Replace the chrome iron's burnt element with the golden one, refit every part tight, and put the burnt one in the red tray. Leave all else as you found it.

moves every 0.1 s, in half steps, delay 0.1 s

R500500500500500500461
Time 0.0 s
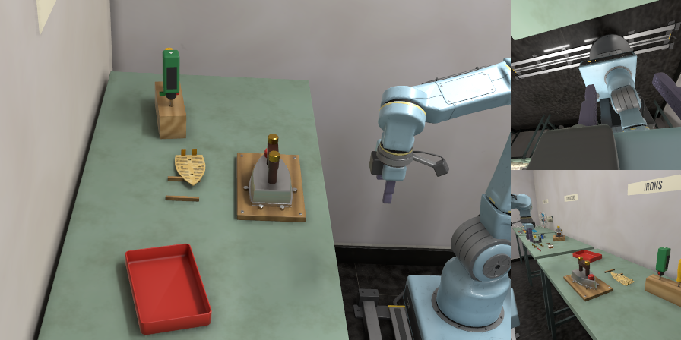C534 R584738577500600499497501600072e661683603

R492502511500520500500
R479504529500550500500
R467508545500578500500
R460510555500596500500
R456510562502604501500
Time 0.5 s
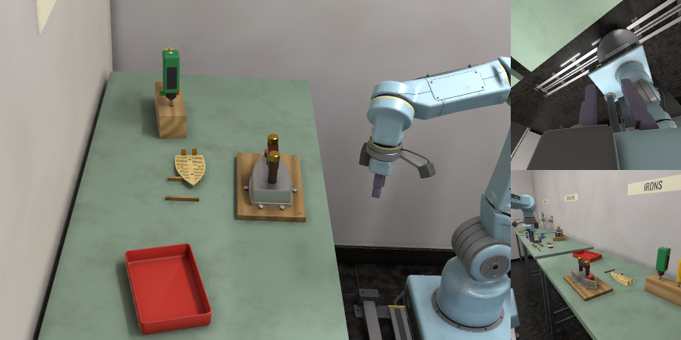C534 R579739585500600499540501592033e659682601

R456510562502604501500
R456510562500606500500
R456510562500606500500
R457510560500606500500
R457508560502606501500
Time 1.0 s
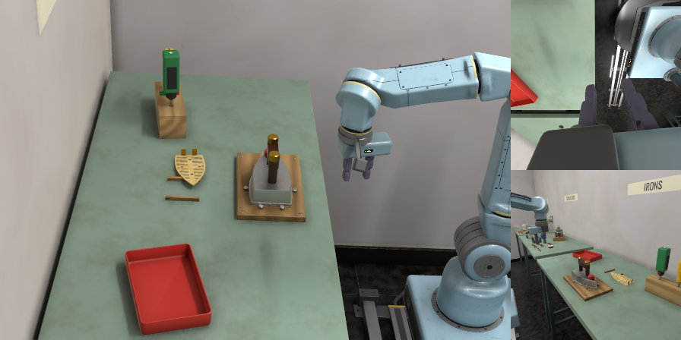C534 R565742603500600500600500504033e646682600

R456510562502606501500
R456510562500606500500
R456510562500608500500
R457510560502606501500
R457510560502606501500
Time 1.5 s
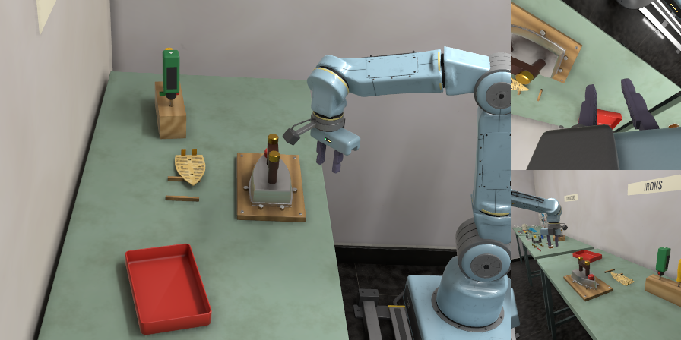C534 R552745620501600500557500417033e631683603

R456510562502606501500
R456510562500606503500
R456510562500606503500
R456510562502608501500
R457510560502606501500
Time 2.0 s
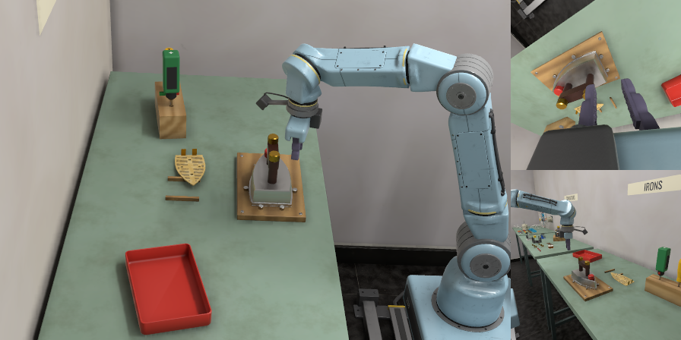C534 R540748637500600500459500409033e615688607

R466512547502584501500
R479518529500552500500e459516488
R488520516500532500500e460516466
R489518512502524501500e462516460
R494510508502514501500e477510474
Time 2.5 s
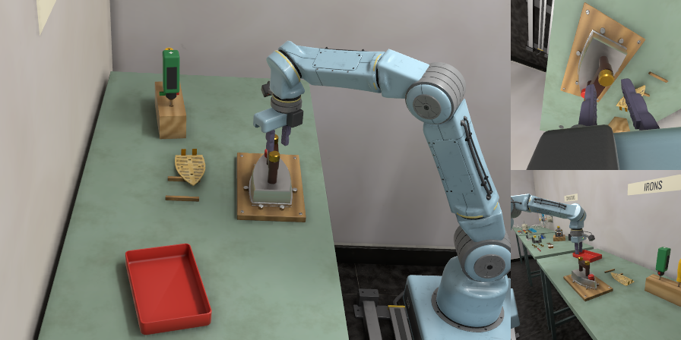C534 R534752645501600500421500439033e605692605

hold
hold
hold
R497520500
R496540502
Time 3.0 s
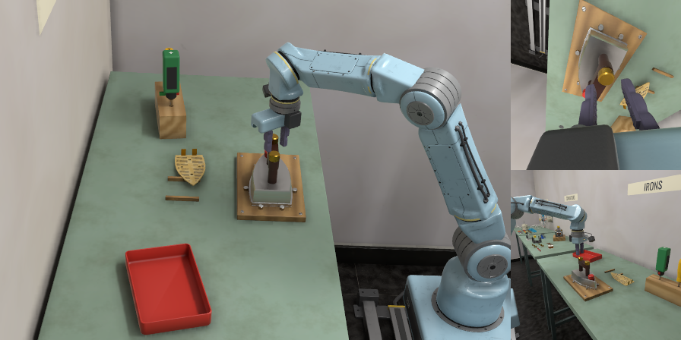C534 R534754646500600500419500442033e601693602

R493540500
R495526496
R497514498
hold
hold
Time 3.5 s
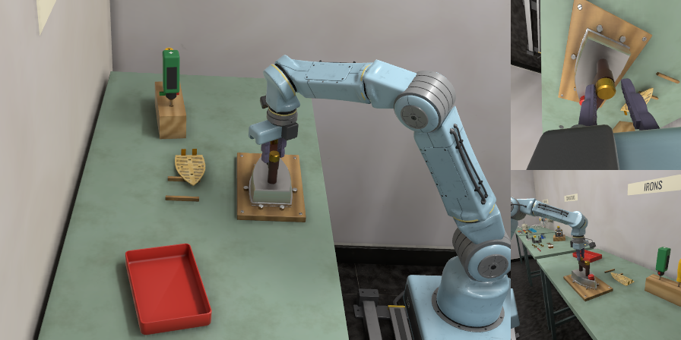C534 R533760646500600500419500442033e599694601

R498502499500500500467
hold
hold
hold
hold
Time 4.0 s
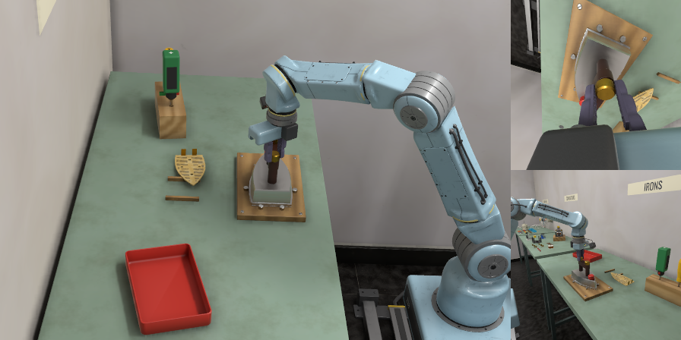C534 R533761646500600500419500442024e599694601

hold
hold
hold
R497500500499470502500
R493500503497438500500
R492500504498416499500
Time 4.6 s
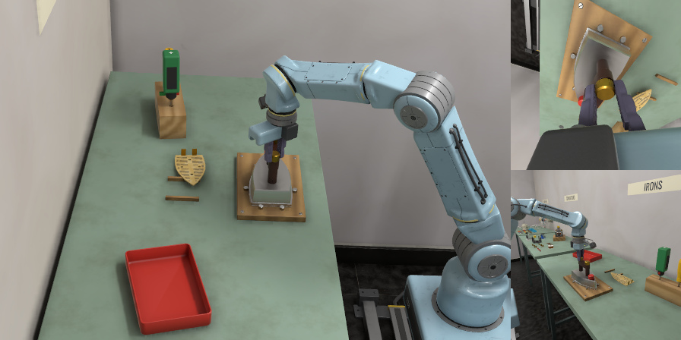C534 R532761646500600500424500435024e599694602

R490500503498402499500
R489500502498396499500
R488500499498394499500
R488500496498394499500
R489500495498394499500
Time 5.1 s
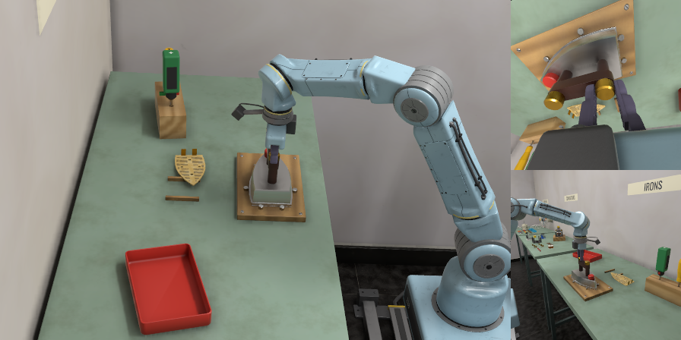C534 R530761647500600500504500400024e599694607

R489500492498392499500
R490500490498392499500
R491500489498390499500
R494500488498388499500
R497500488498390499500
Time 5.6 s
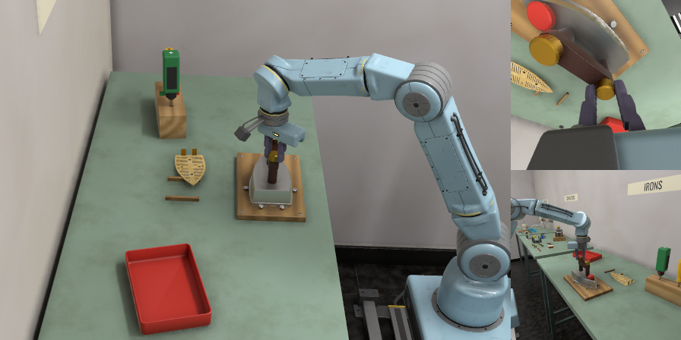C534 R527761646500600501592501461024e601694612

R499500487498392499500
R499500487498392499500
R504500488500394497500
R505500489500396497500
R507500490500396497500
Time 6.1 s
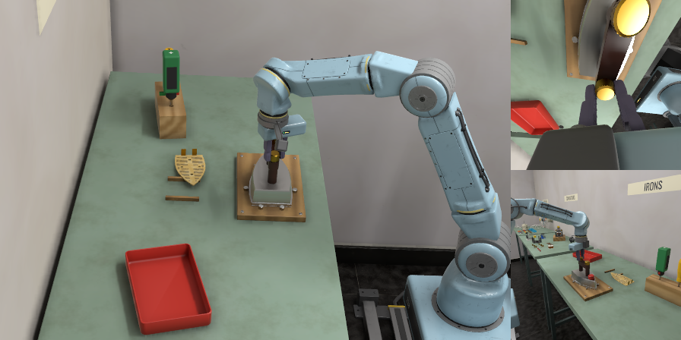C534 R528761643499600500587501550024e603693615

R507500493500394497500
R509500494498394499500
R508500496500394500500
R508500499500396500500
R509500501500396500500
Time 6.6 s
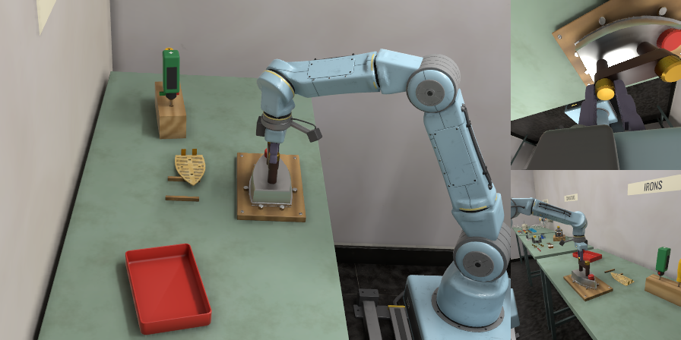C534 R530761641500600500505500600024e606692618

R508500503500398500500
R506500505498398499500
R505500506498398499500
R504500508500400500500
R504500508500398500500e508502523
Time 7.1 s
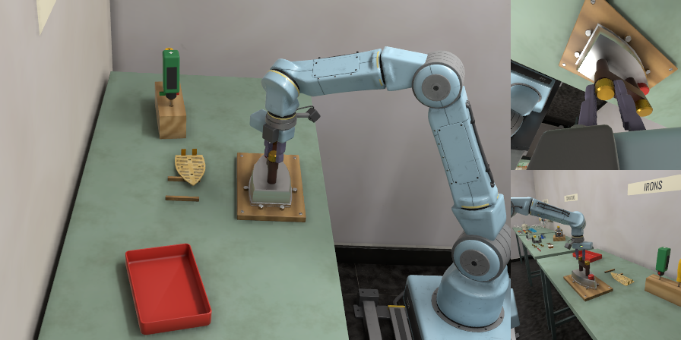C534 R533760643500600500415500553024e610692622

R501500508498400499500
R499500509498400499500
R499500509498400499500
R496500509498400499500
R494500508500402497500
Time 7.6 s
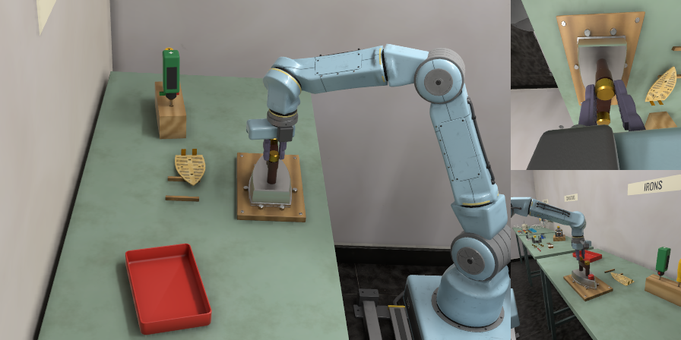C534 R533760645499600500405499470024e611693627

R495500504501430498500
R497502500498458499500e501510533
R497504500500472497500e506520556
R497504498501476498500e507528572
R497504498500476500500e506536581
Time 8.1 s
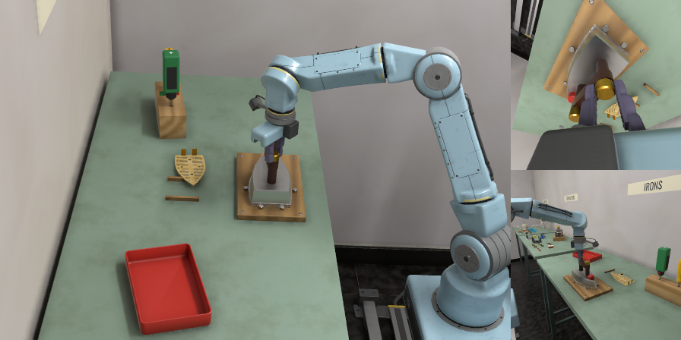C534 R532760647500600500438500422024e612696636

R497502498500480500500e504538574
R497502498500490500500
hold
hold
R498502499500500500510
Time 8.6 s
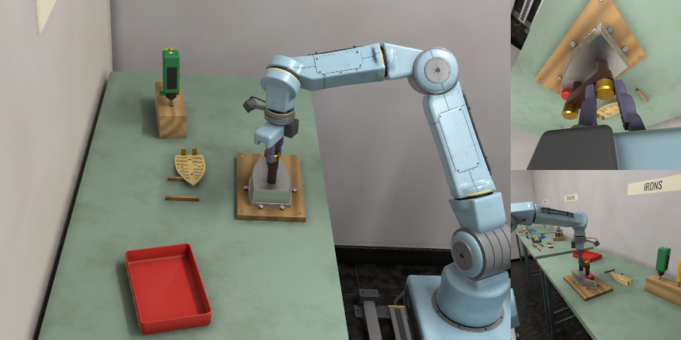C534 R532760647500600500449500414024e613702649

R498502499500500500507
hold
hold
R500502497500510500500
R502502497499536502500
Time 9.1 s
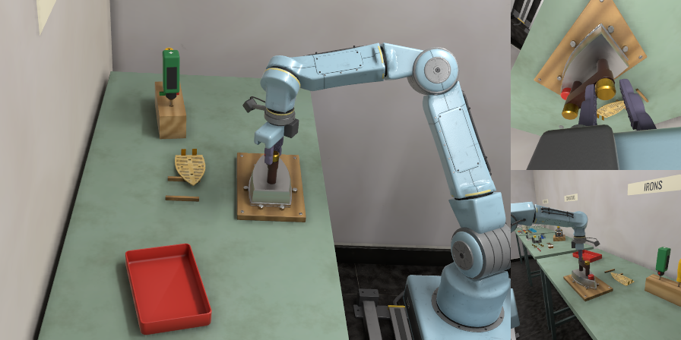C534 R532760647500600500449500414031e613702649

R506500495499564502500
R509500491500586500500e506486482
R507500490500596500500e505486479
R505500489500600500500e503484472
R504500488500600500500e499484470
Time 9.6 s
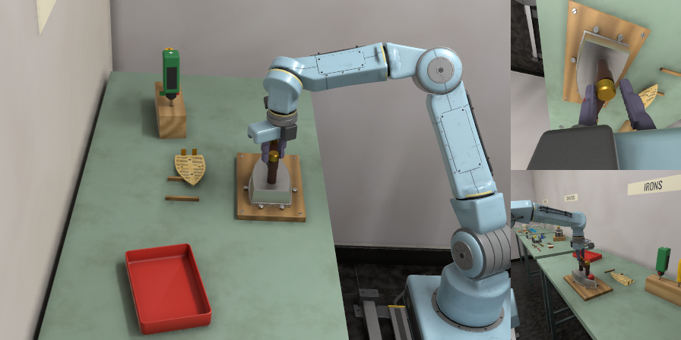C534 R533760645500600499405500468031e614698644

R501500488502600501500e498486472
R498500489502600501500
R495500489500602500500
R493500490500600500500
R491500491500600500500
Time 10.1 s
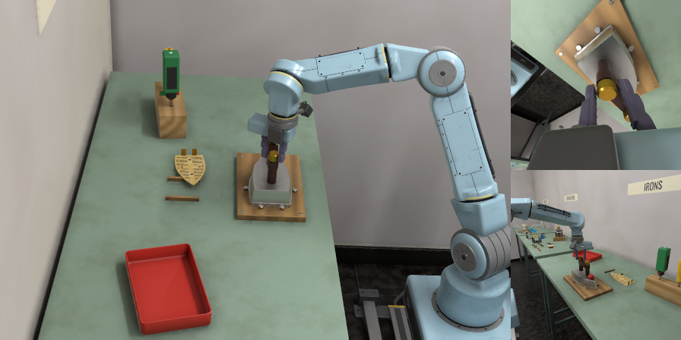C534 R533760642500600500414500551031e613695637

R490500493500604500500
R489500495502604501500e487500483
R488500496502604501500e488502486
R487500501500606500500e483502486
R488500503500606500500e483500486
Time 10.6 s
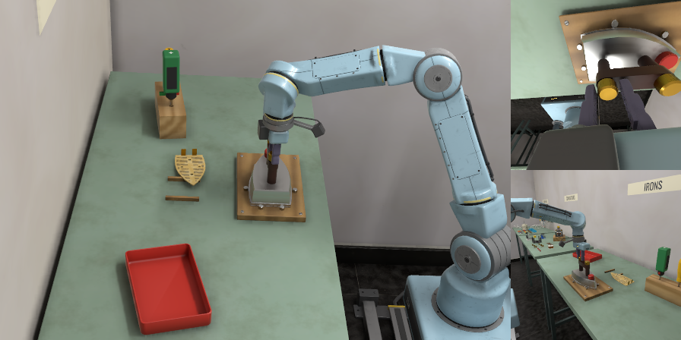C534 R530760641500600500505500600031e609695631

R488500503500604500500e485500487
R488500506500606500500e485502487
R491500509500604500500e487502488
R493500513500604500500e488502489
R496500512500606500500e491502489
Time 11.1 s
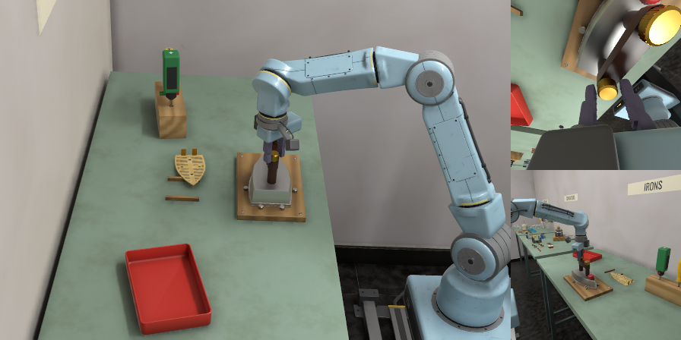C534 R527761642500600500581500559031e606695628

R498502513500606500500e491502489
R501500513502604501500e494500488
R502500514502606501500
R505500511500606500500
R507500510500606500500
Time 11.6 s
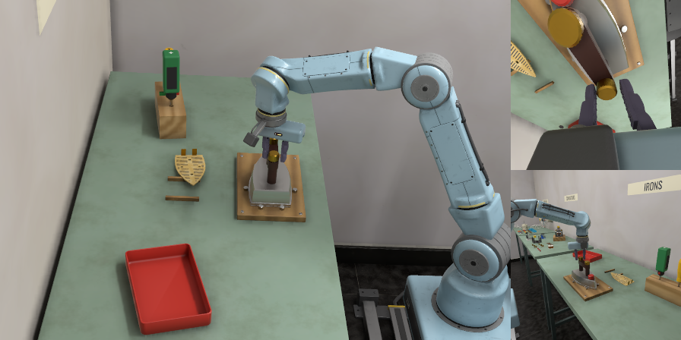C534 R527761645500600500593500463031e604695624

R510500510500604500500
R513498507500604500500
R512500504500606500500
R512500501502606501500e507492487
R513500499502604501500
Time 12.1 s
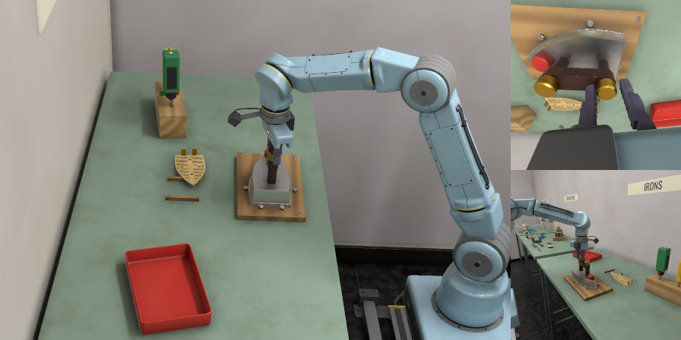C534 R529760648500600500518500402031e604694620

R514500498500602500500
R512500494500596500500
R506500495500570500500e499498474
R502500497500540500500e488500465
R500502497500526500500e481504454
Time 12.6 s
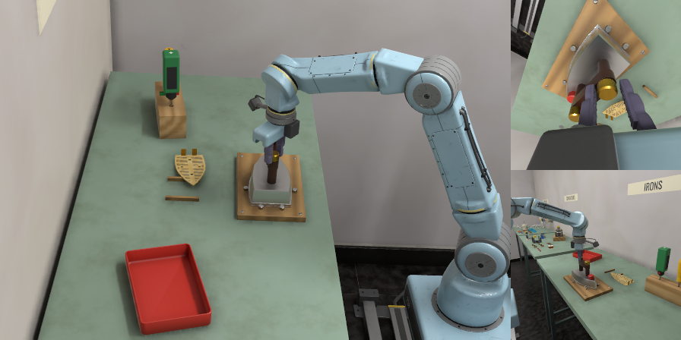C534 R532760647500600499436500423031e605692615

R502500497500522500500e477506449
R502500497500522500500e477508449
R501498498503522500469
R500498500503514500500
R500500500500504500500
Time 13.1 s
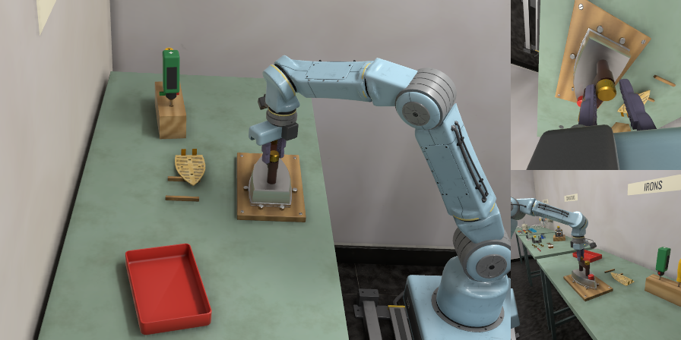C534 R532761646500600500420500440031e599694602

hold
hold
R502500501500500500500
R502500501500498500500e496502495
R498500503500474500500e490506490
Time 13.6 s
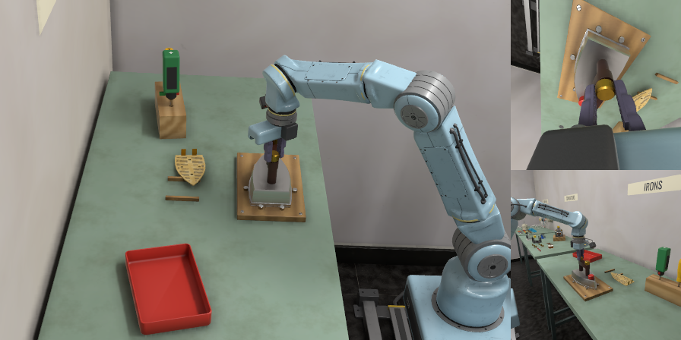C534 R532760646500600500419500441024e599694601

R496500505500444500500
R494500505500420500500
R491500506498404499500
R489500505498396499500
R489500502500394500500
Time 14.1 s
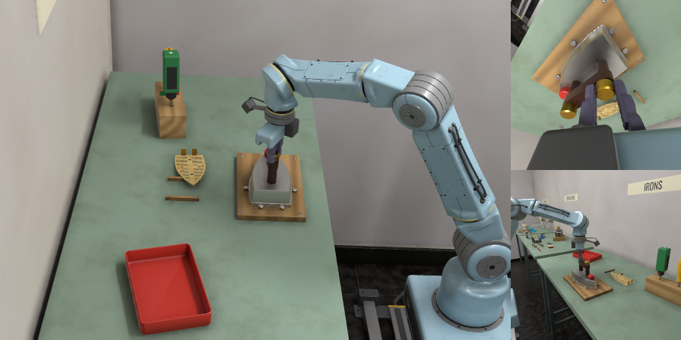C534 R531760647500600500463500407024e598695603

R488500499500394500500
R488500496498392499500
R489500495498390499500
R491500491498390499500
R493500490498390499500
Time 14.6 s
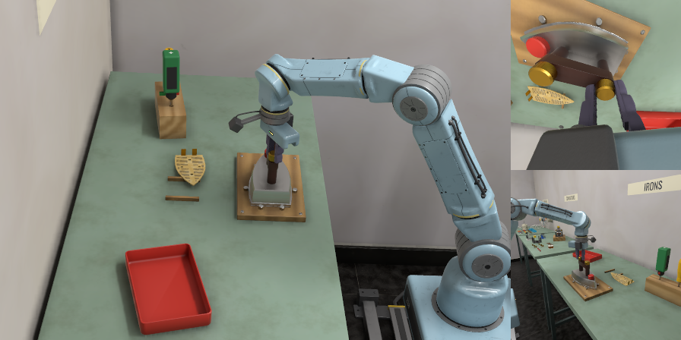C534 R528760646500600500569500427024e600695610

R495500489498390499500
R498500486498390499500
R501500486500390497500
R502500487500390497500
R507500487500392497500
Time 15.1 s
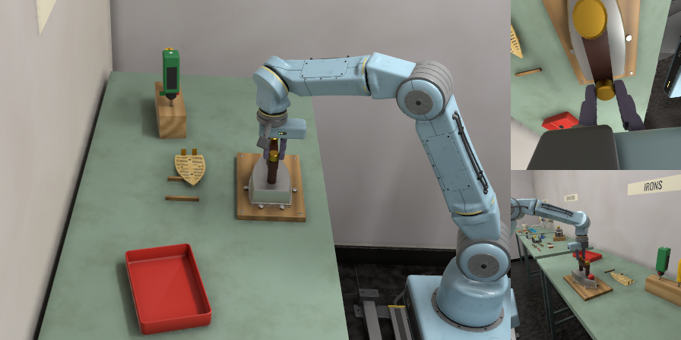C534 R527760644499600500599501513024e601694613

R508500489500394497500
R509500491500396497500
R510500493500396497500
R512500494500394497500
R512500497501394498500
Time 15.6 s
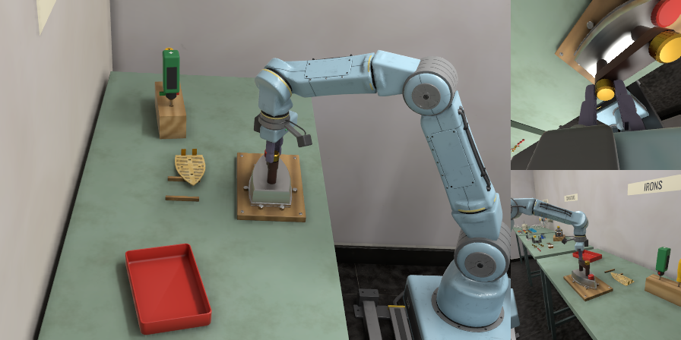C534 R529760641499600500532501595024e605693617

R513500499501396498500
R512500501500398500500
R512500504500400500500
R510500507500398500500
R509500509501400498500
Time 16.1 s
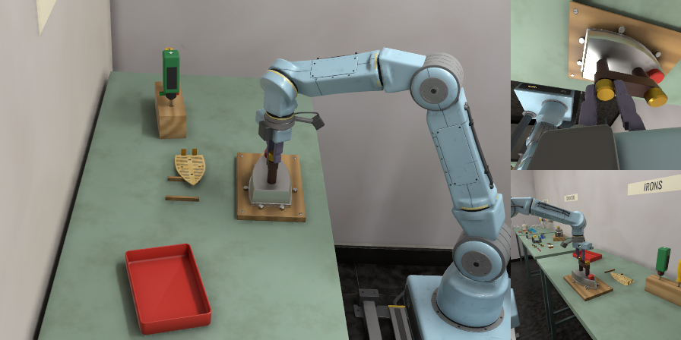C534 R532760642500600500439500580024e609692620

R506500509501406498500
R504502508498410499500
R503502510498412499500e506504529
R500502510498408499500e507506532
R499502512498402499500
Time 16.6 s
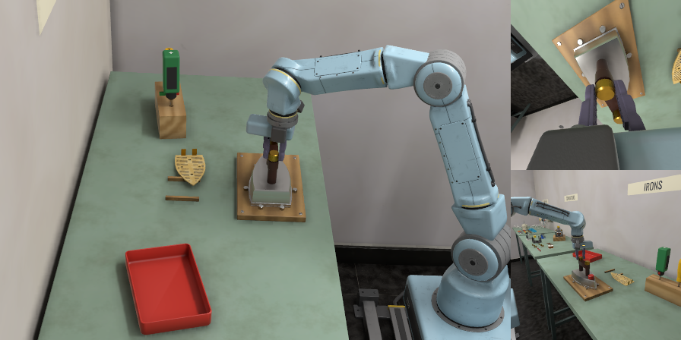C534 R533760644500600500401500512024e610692624

R496502509500398497500
R493502510501400498500
R494502508500420500500
R495502504498450499500e501510530
R494504501500470497500e504518552
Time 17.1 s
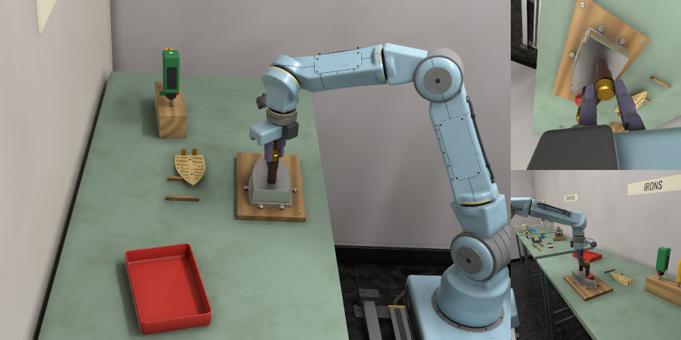C534 R532760646500600500431500428024e611694632

R496504499501476498500e507526569
R496504499500476500500e507534579
R496504499500478500500e504540580
R496502499500486500500e500530554
hold
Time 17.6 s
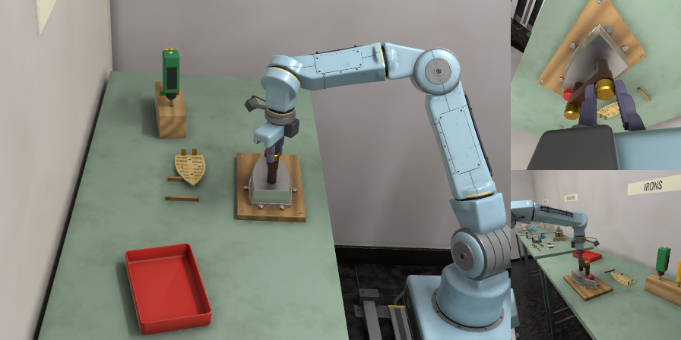C534 R532760647500600500449500414024e613702650

hold
R497502498499502502510
R497502498499502502507
hold
hold
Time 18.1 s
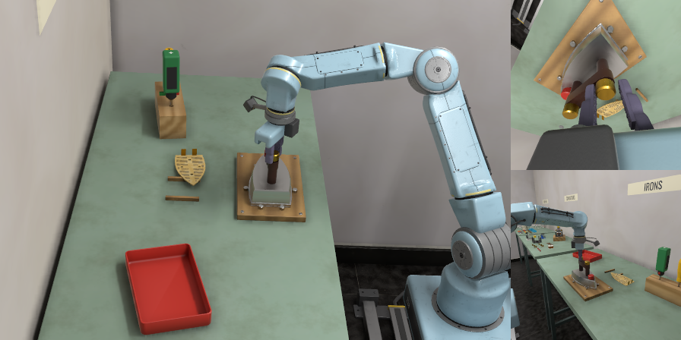C534 R532760647500600500450500414031e613702650

R498502496500504500500
R502502497500526500500
R505502496500556500500
R507500493500580500500
R507500490500594500500
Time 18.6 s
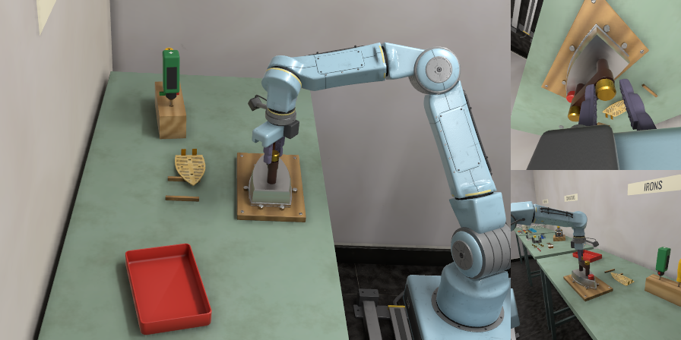C534 R532760646500600500427500431031e614700647

R505500489500600500500e503486475
R503500490500600500500e502488477
R501500488500600500500e500486473
R499500487502600501500e498488472
R497500488502600501500
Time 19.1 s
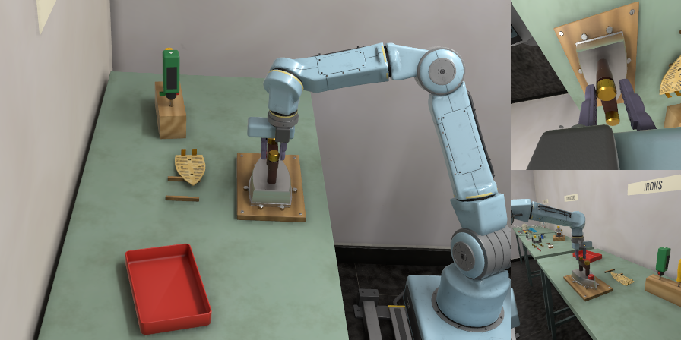C534 R533760644500600499400500509031e614697641

R494500491500602500500
R491498491500600500500
R490500493500600500500
R489500495502604501500
R488500496502606501500e486498485
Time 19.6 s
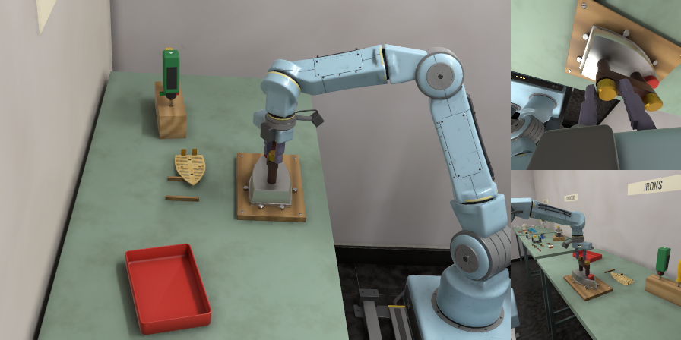C534 R531760641500600500459500591031e611695633

R487500498500604500500
R488502503500606500500
R488500503500606500500
R489498505500604500500
R491500509500606500500
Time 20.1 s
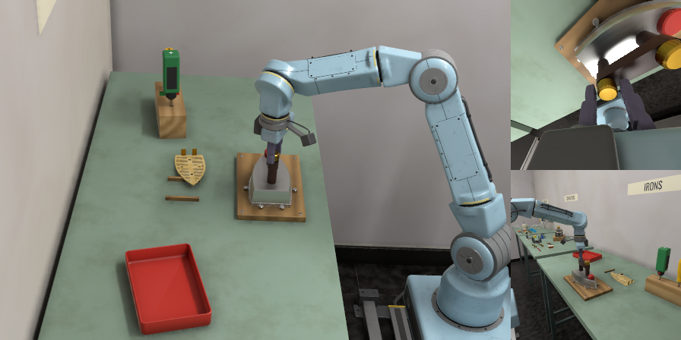C534 R528760641500600500555500583031e607695628

R492500511502606501500e490504493
R493500513502604501500
R496502512500604500500
R501500513500604500500
R502500514500606500500
